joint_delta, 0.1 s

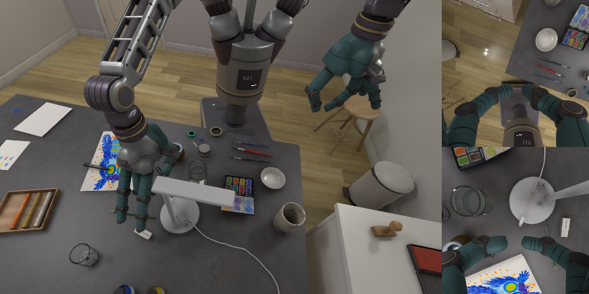R joints 14 56 -20 49 11 68 3, 857 -504 117, 9 17 -98, 85 -52 -2, 26, tips 0 -30 208, 37 164 207, 0 24 211, -37 164 207. L joints -26 39 -15 78 -11 69 108, 751 65 314, 0 0 -100, 0 -100 0, 18, tips 0 28 231, 37 -164 207, 0 -18 233, -37 -164 207. Torso joints 20. Camera 1228 -407 756, -60 15 -78, 17 98 6

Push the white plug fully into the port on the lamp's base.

R500519502498512465526497t500502499i500500500m500498499r500499501 L501501500498501502499502t500498500i500499499m500498501r500499499
